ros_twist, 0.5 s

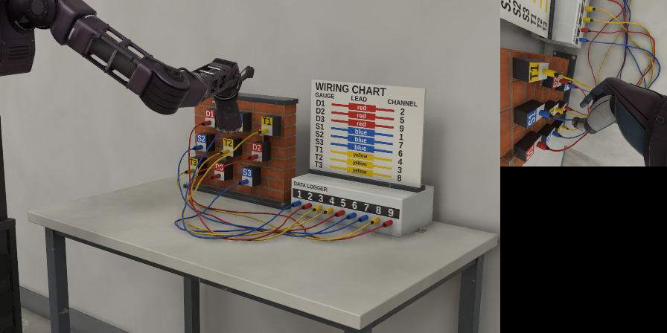R 497 -402 253, 79 51 -34, -14 -40 -91, 12, tips 13 22 104, 13 56 105, 6 37 62, -8 34 55, -18 33 49. Base. Camera -1293 -1158 561, 91 35 -22, 36 -93 0

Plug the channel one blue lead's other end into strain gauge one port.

twist: {linear: {x: -0.142, y: -0.013, z: 0.044}, angular: {x: 0.00, y: 0.00, z: 0.00}}
gripper: {position: 0.012}
thumb: {thumb_x: 0.000, thumb_y: 0.000, thumb_z: 0.000}
index: {index_x: 0.000, index_y: 0.000, index_z: 0.000}
middle: {middle_x: 0.000, middle_y: 0.000, middle_z: 0.000}
ring: {ring_x: 0.000, ring_y: 0.000, ring_z: 0.000}
little: {little_x: 0.000, little_y: 0.000, little_z: 0.000}
cmd_vel: {linear: {x: 0.000, y: 0.000}, angular: {z: 0.000}}
